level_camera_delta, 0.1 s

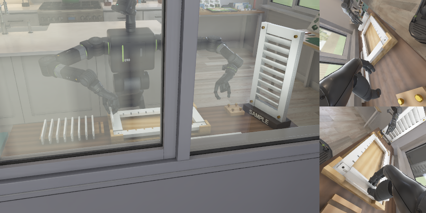R -250 764 1463, 6 98 -20, 98 -2 22, 5, tips 15 34 124, 24 54 126, 7 55 125, -9 40 58, -21 39 53. L 383 747 1639, 16 91 -39, 92 0 39, 53, tips 15 -13 124, 24 -81 126, 6 -81 125, -10 -40 66, -22 -39 59. Base. Camera 1653, 1 45 89, 100 -1 0

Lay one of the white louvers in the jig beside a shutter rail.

R556500512500500497495t502518493i498490496m498493496r499501498l500501499 L500500500500500500501t500500500i500500500m500500500r500501499l501500500 B500500500
